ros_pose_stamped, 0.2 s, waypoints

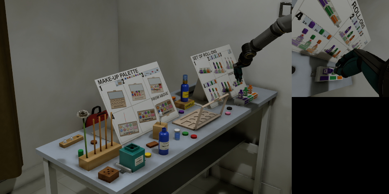R 570 -75 150, -8 -18 -98, 82 -57 4, 5, tips 13 30 104, 18 47 105, 3 47 105. Base. Camera -291 1688 739, 61 -71 -34, -76 -65 0
pose: {position: {x: 0.5702, y: -0.0753, z: 0.1496}, orientation: {x: 0.883, y: 0.458, z: -0.079, w: 0.064}}
gripper: {position: 0.0047}
thumb: {thumb_x: 0.0131, thumb_y: 0.0299, thumb_z: 0.1044}
index: {index_x: 0.0178, index_y: 0.0472, index_z: 0.1047}
middle: {middle_x: 0.0034, middle_y: 0.0472, middle_z: 0.1050}
base: {forward: 0.0000, left: 0.0000, turn_left: 0.000}

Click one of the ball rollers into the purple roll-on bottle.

pose: {position: {x: 0.5716, y: -0.1112, z: 0.1080}, orientation: {x: 0.922, y: 0.387, z: 0.002, w: 0.023}}
gripper: {position: 0.0000}
thumb: {thumb_x: 0.0132, thumb_y: 0.0375, thumb_z: 0.1019}
index: {index_x: 0.0173, index_y: 0.0417, index_z: 0.1028}
middle: {middle_x: 0.0037, middle_y: 0.0436, middle_z: 0.1035}
base: {forward: -0.0002, left: -0.0003, turn_left: 0.000}
